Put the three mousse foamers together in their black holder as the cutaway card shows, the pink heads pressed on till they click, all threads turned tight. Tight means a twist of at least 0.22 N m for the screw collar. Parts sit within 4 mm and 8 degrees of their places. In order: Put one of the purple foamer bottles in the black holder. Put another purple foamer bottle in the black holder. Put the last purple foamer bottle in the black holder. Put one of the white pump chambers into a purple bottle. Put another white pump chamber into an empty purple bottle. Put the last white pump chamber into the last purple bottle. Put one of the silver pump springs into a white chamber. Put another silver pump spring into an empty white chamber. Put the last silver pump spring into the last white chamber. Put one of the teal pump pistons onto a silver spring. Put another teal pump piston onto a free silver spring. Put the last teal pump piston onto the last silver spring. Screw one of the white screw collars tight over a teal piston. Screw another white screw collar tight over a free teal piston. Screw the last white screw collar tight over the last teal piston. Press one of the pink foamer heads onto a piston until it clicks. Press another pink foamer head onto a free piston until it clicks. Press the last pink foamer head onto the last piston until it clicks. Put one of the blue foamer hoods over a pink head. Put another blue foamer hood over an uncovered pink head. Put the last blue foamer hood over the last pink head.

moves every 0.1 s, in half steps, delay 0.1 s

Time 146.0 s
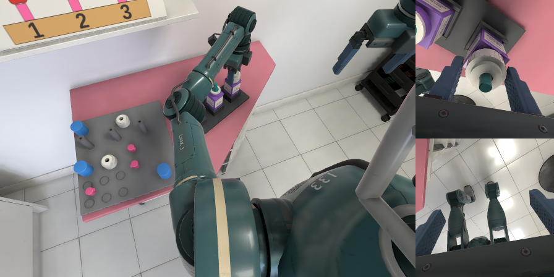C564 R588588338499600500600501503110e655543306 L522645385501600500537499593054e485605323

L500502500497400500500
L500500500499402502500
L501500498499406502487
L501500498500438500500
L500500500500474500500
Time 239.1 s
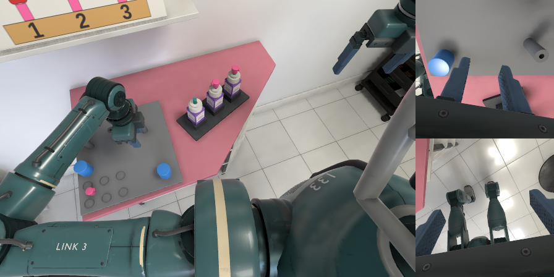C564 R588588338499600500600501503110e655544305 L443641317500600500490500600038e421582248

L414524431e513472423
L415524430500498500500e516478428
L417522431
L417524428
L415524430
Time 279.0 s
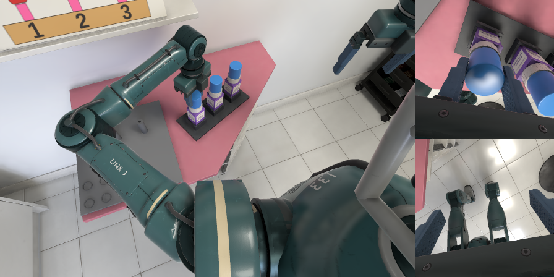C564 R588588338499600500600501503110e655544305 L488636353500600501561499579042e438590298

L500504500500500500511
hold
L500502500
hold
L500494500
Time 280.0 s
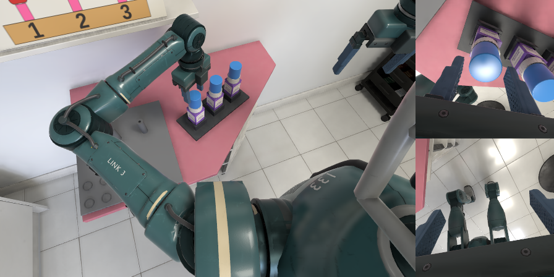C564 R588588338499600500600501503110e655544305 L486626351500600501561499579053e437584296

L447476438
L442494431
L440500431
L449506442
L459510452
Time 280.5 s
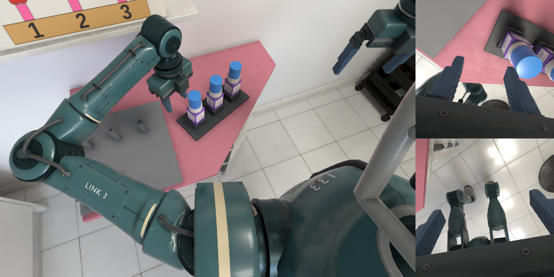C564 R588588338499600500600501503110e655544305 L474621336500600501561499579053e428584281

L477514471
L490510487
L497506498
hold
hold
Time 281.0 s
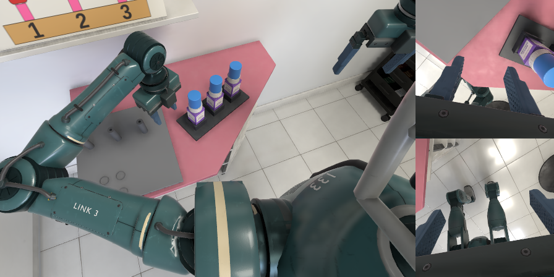C564 R588588338499600500600501503110e655544305 L468623329500600501561499579053e424584271

hold
hold
hold
hold
hold
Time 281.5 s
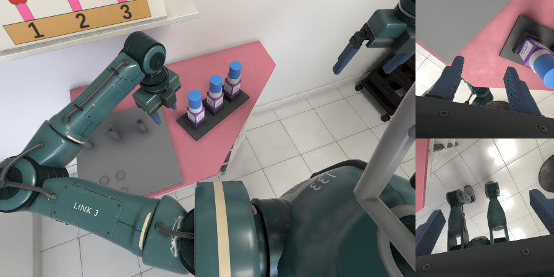C564 R588588338499600500600501503110e655544305 L468623329500600501561500579053e424584272

hold
hold
hold
hold
hold
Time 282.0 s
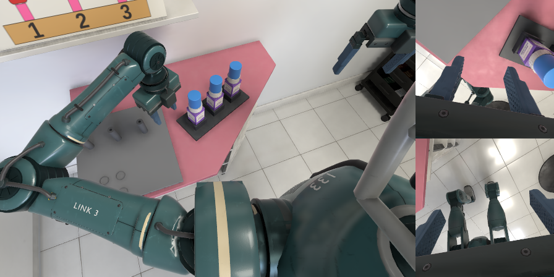C564 R588588338499600500600501503110e655544305 L468623329499600501561500579053e424584272

done
